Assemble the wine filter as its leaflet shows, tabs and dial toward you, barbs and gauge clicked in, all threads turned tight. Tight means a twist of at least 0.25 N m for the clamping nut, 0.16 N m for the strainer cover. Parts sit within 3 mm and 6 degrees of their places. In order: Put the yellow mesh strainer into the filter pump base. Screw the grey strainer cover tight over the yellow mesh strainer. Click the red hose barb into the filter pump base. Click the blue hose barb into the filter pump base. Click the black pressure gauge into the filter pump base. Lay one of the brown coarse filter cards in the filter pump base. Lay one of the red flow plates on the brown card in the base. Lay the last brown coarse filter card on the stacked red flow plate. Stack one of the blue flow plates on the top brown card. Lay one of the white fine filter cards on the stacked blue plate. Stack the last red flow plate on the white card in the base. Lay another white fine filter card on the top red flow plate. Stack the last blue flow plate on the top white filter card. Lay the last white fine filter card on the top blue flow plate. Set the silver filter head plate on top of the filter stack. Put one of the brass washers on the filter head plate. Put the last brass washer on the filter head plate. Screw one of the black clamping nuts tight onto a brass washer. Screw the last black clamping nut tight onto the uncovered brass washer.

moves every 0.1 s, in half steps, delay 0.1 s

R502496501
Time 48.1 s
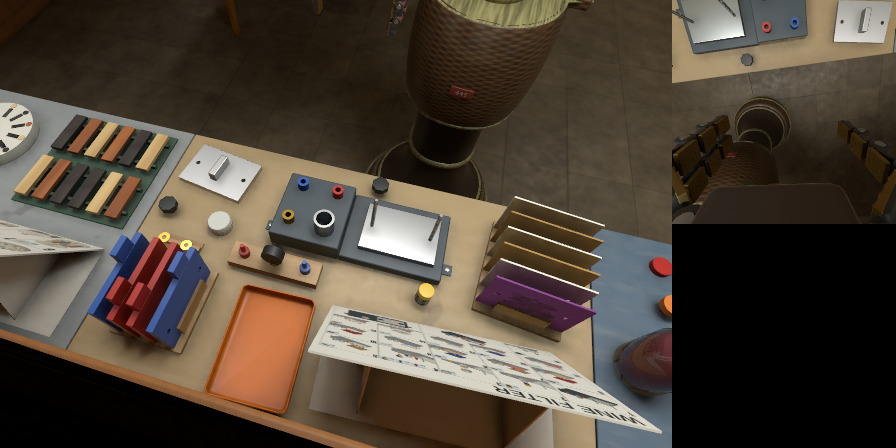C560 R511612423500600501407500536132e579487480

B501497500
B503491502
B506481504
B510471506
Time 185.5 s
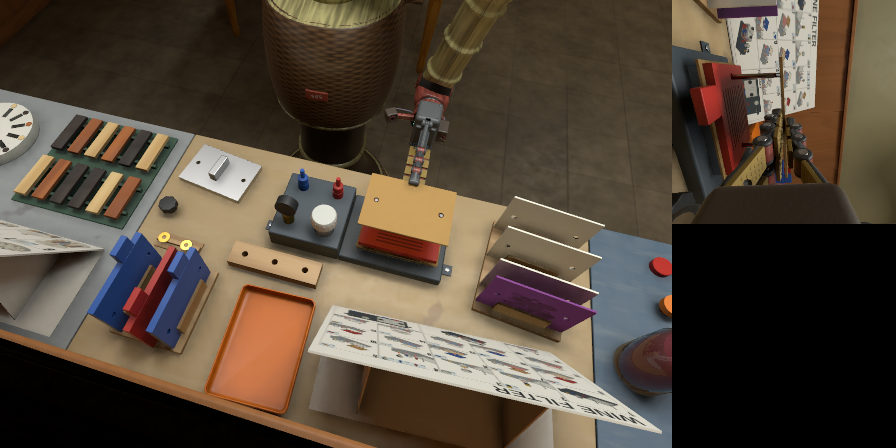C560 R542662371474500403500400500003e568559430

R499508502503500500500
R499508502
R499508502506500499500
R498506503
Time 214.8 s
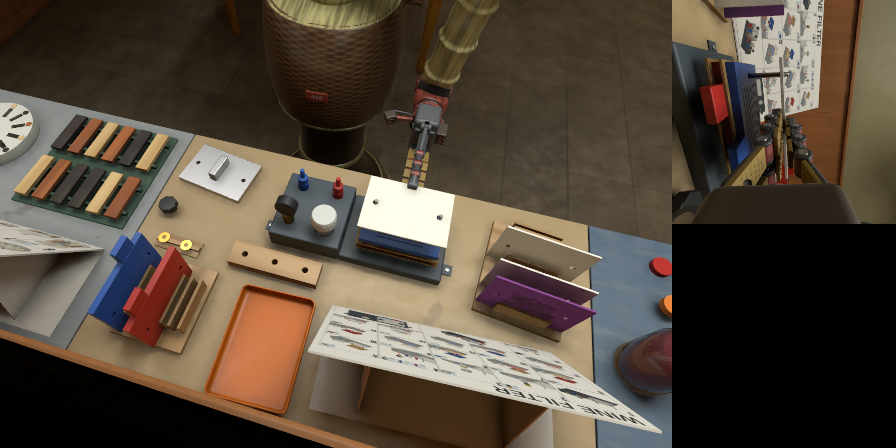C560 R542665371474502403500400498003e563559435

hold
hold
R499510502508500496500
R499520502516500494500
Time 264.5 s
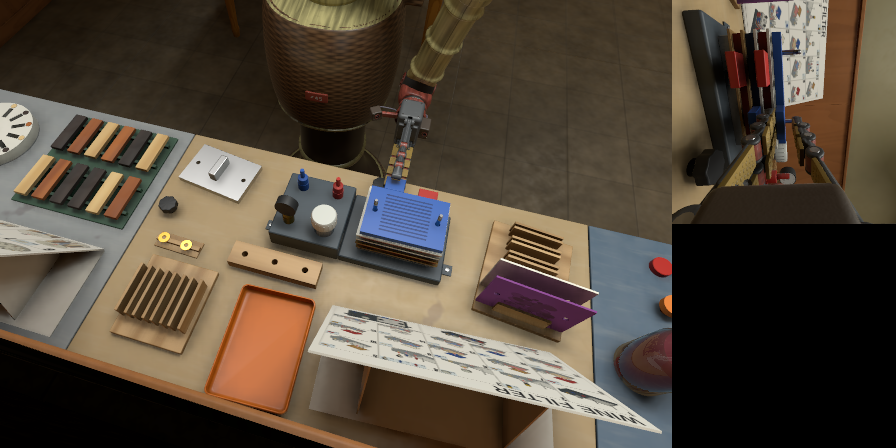C560 R535670379475502403499400498021e562565437

R507496535
R514492549507500497500
R520488551516502494500
R530476534534500487500
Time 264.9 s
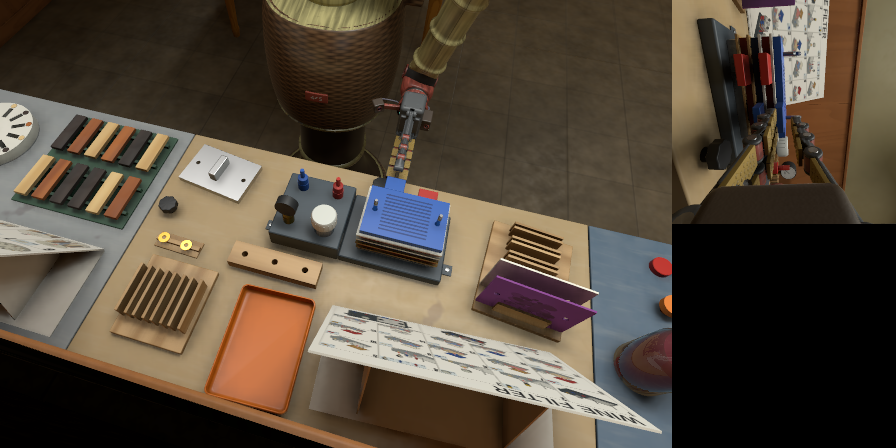C560 R537669386475505403498400495019e566563442

R541468507551500480500
R554460469560496471500
R561458435562492465500
R564458406558488460500
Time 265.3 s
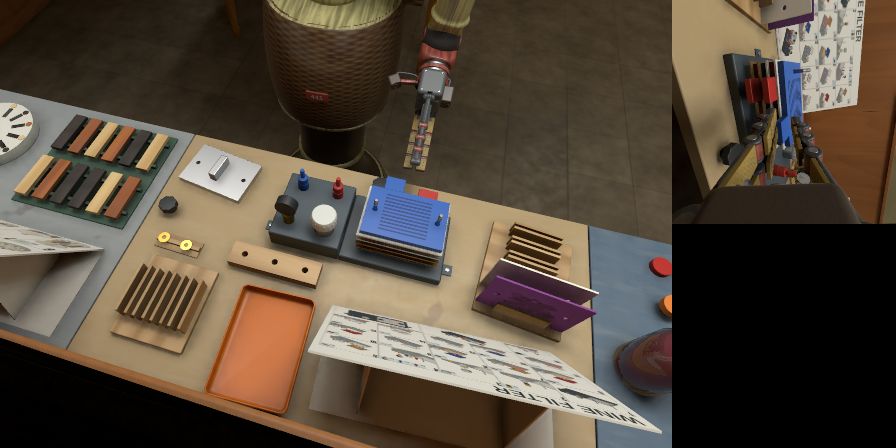C560 R546664385480541411484409462019e559535450

R565456392553484457500
R564458389551484455500
R563458390553484457500
R553466412544486465500
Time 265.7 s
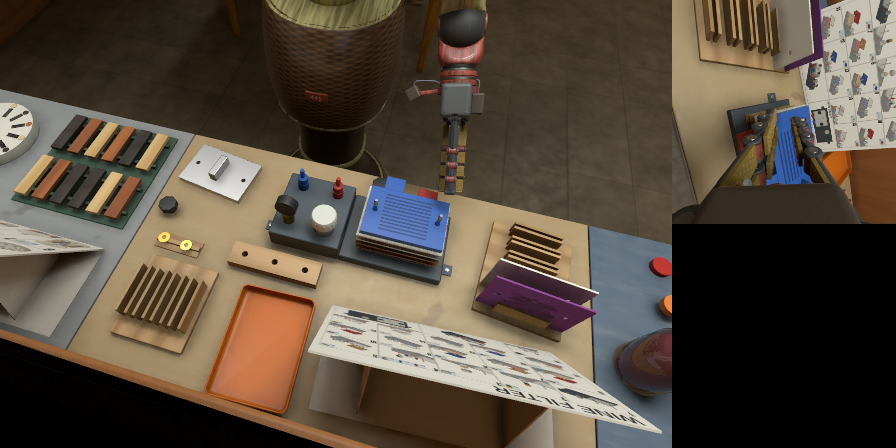C560 R560657363504573432467437430019e535512448

R533476440533490477500
R523484465525494486500
R526482467523496489500
R526484467521496491500
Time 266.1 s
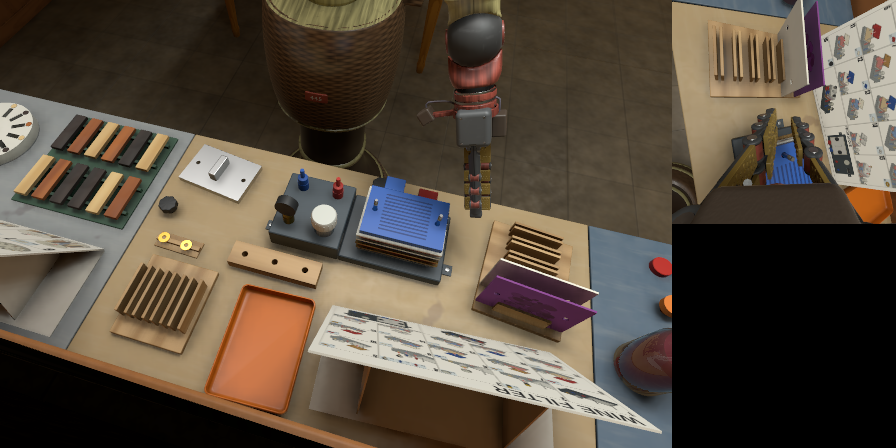C560 R567653351519585451463460416019e527509442

R526488464523496489500
R531488460527496493500
R539484456532496496500
R541486453537498499500
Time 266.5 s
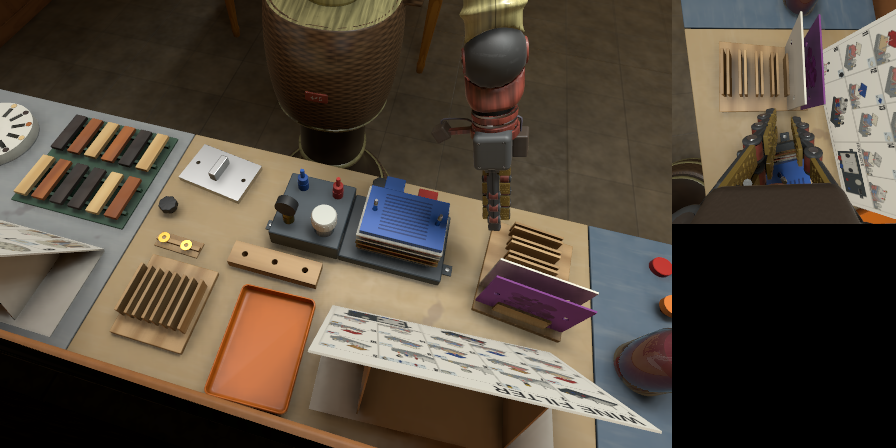C560 R573651343525591468464479409019e528508432

R547486448537498504500
R557484440531500515500
R568484435526502526500
R568490438520504531500
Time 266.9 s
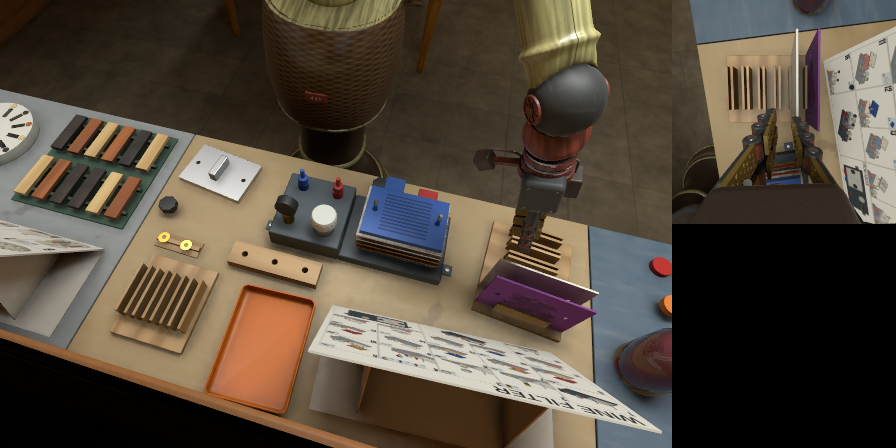C560 R584649331519598492464499407019e534519419

R560496447511504533500
R539512466505502521500
R519526487501502508500
R503524500
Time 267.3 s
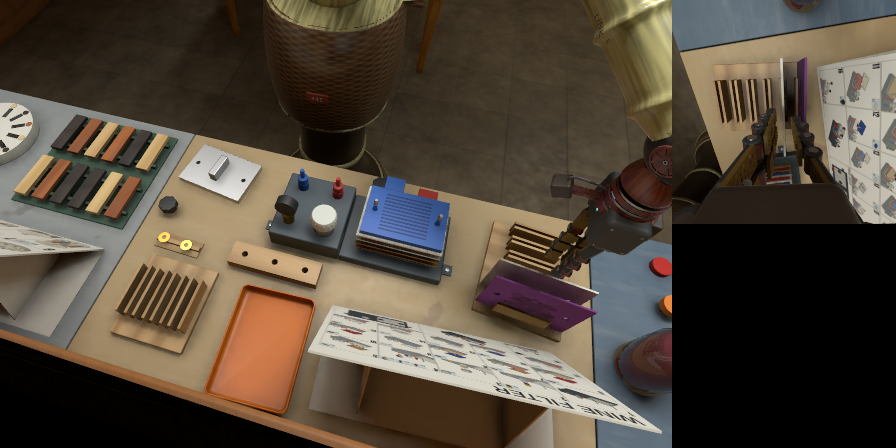C560 R594651320500600500462500407019e547540409

hold
hold
hold
hold
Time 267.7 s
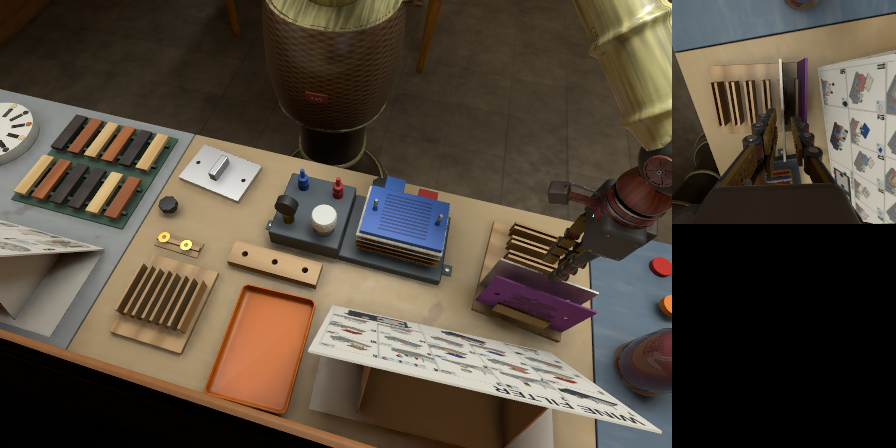C560 R595653320500600500462500408019e548543408

hold
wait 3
R498496503
hold
R497496505
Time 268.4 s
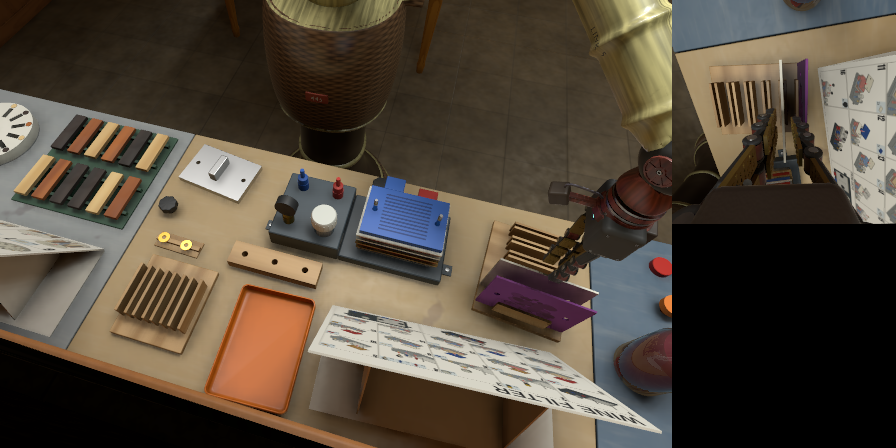C560 R595653320500600500462500408019e548543408

hold
R498494503
hold
hold
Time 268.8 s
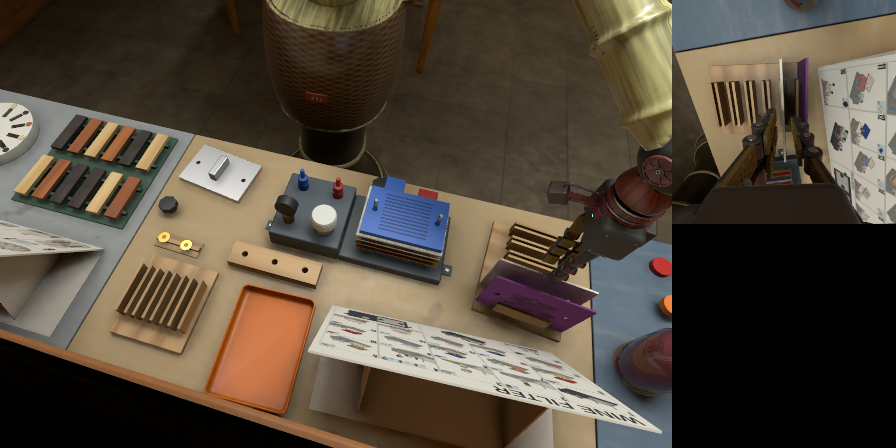C560 R595653320500600500462500408019e548542408

R499512504
R499530504
R499540504
R499536502
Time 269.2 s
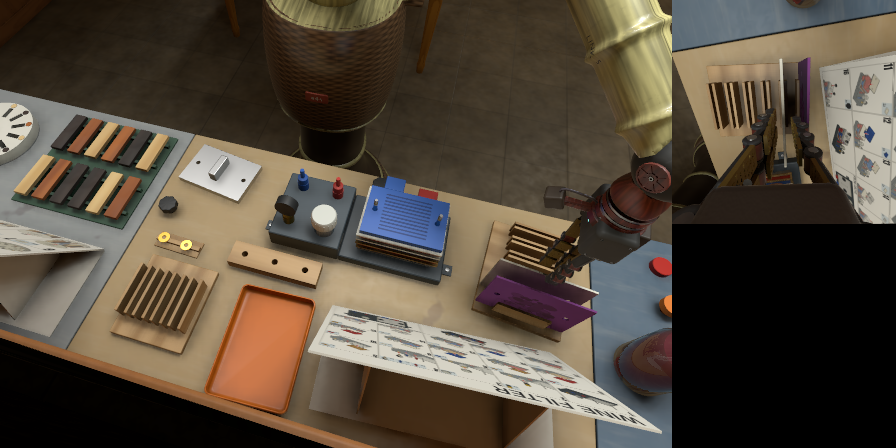C560 R595657321500600500462500408019e549544407

R498522503
R497508505
hold
hold
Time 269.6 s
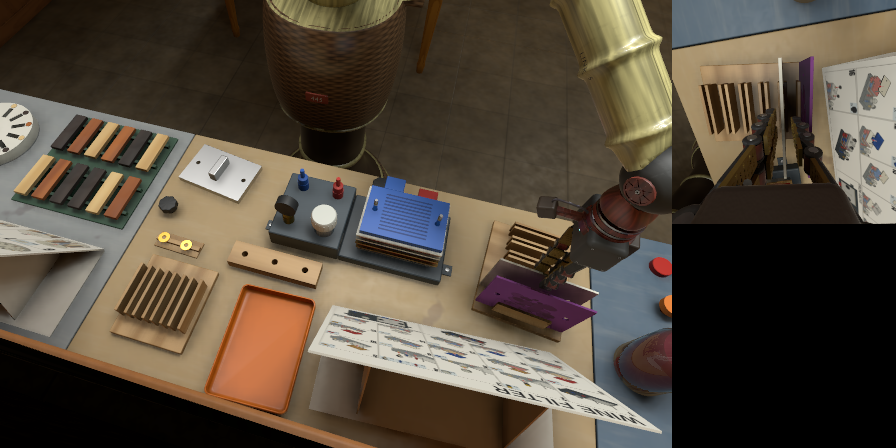C560 R595662321500600500462500408019e549547406

hold
hold
R499496502500500500481
hold
hold
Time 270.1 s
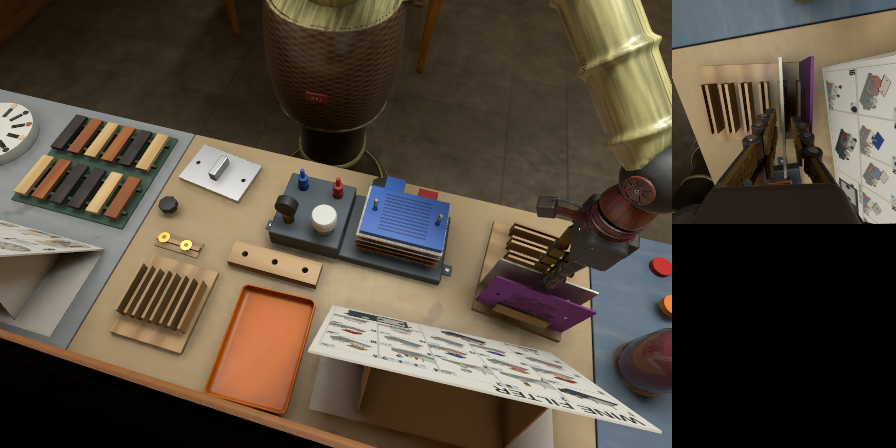C560 R595662321500600500462500408019e549547406

hold
hold
hold
hold
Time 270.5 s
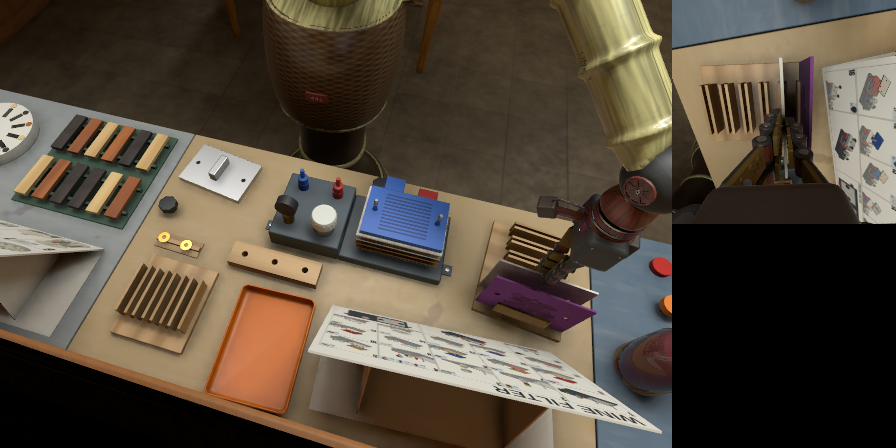C560 R595662320500600500462500408004e549547406

hold
hold
hold
R498488503
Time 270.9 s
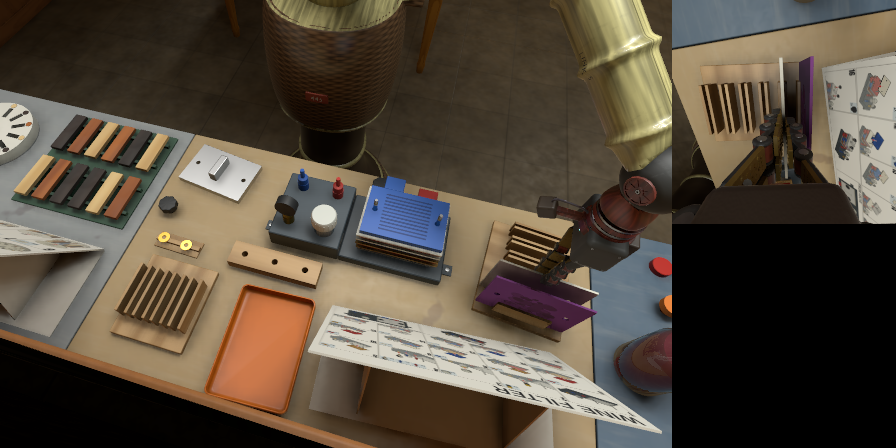C560 R595662320500600500462500408003e549547406

R498470503
R498448503
R499434504
R497436505501500498500
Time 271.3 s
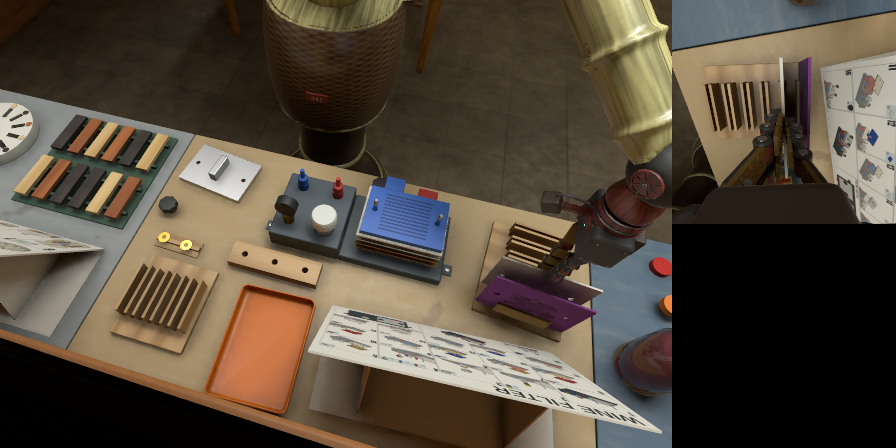C560 R595657320500600500462500408003e549544407

R491448506499498494500
R483462507495496487500
R470470515493492475500
R457470526489490467500
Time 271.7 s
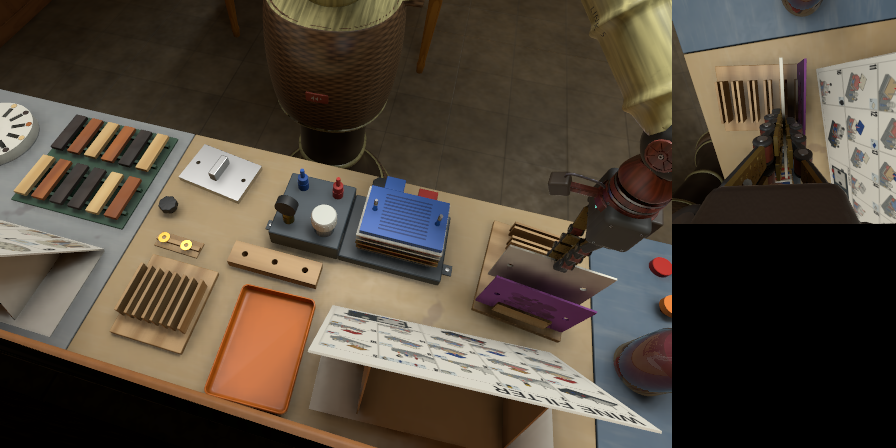C560 R594647321504600498463500407003e545536410

R447468536486488465500
R445462547480490466500
R448458556474494474500
R447456568468498482500
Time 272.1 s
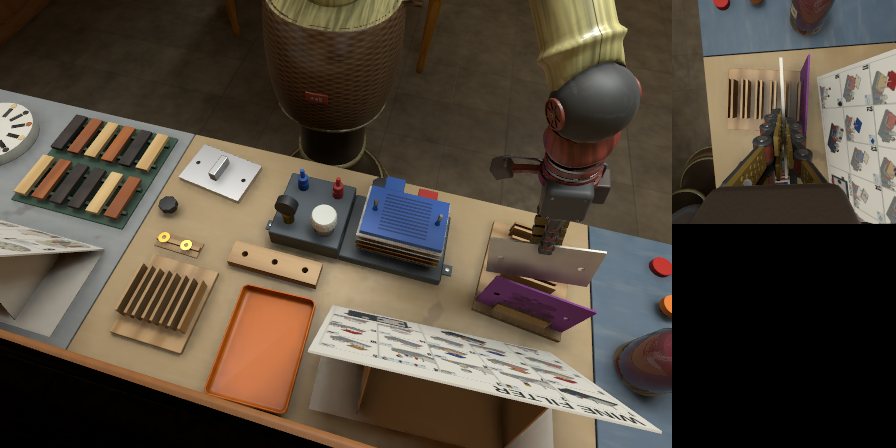C560 R584642327528595489470498405003e532518419

R448452581466500493500
R447454585466502500500
R453460580465506504500
R460474567466508510500
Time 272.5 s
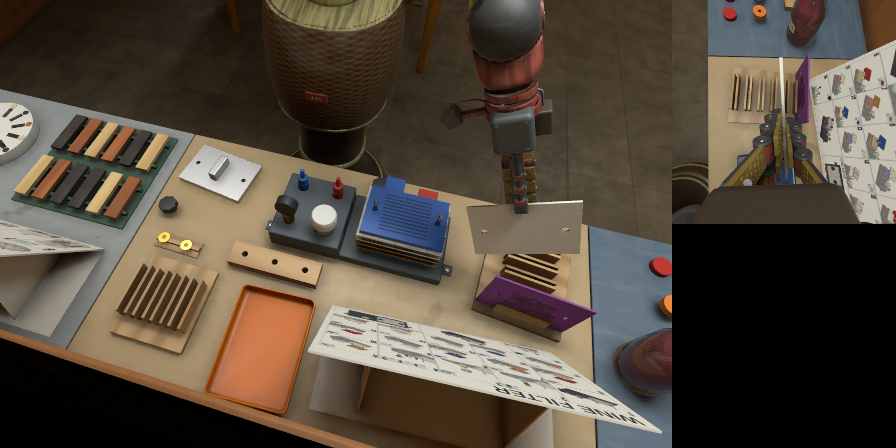C560 R574633342535588467469478407003e522500439

R467488550471508514500
R472496536474508516500
R471502531473508517500
R471504531471510521500
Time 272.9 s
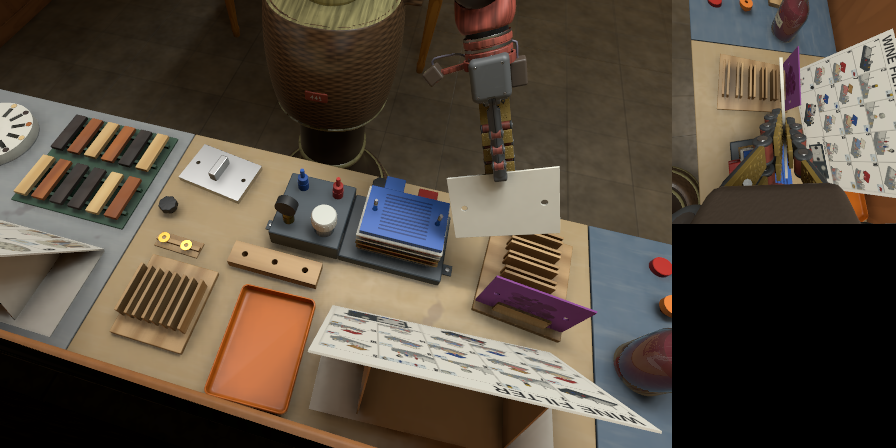C560 R567629353526581447467456417003e519496456

R471508531473512525500
R473510527473514527500
R474514523475514529500
R474514523475514529500
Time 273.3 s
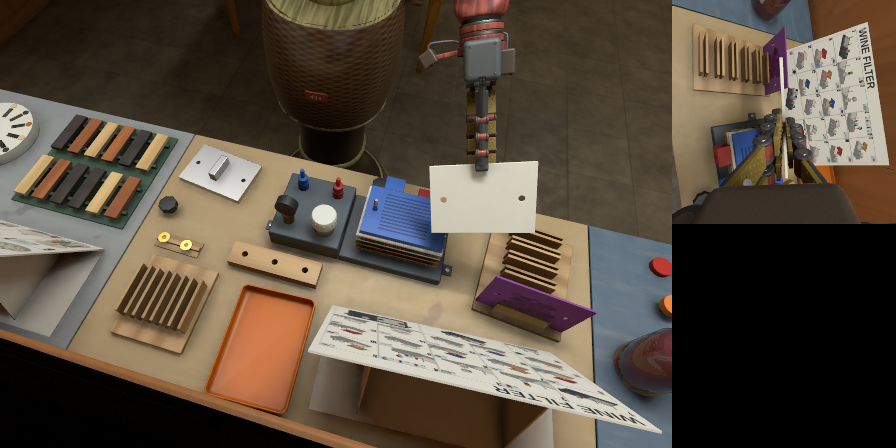C560 R562631358509571430471435430003e522498462

R473516525476512530500
R470518525475512529500
R468524524473512527500
R467526523471512526500
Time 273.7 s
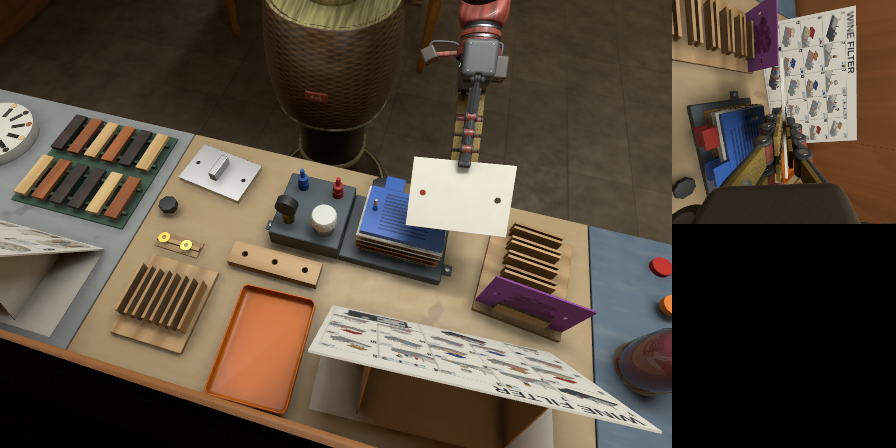C560 R556634363489558419480419445003e531503459

R468530521468510524500
R466532520464508519500
R466536520462504515500
R466538520460500511500
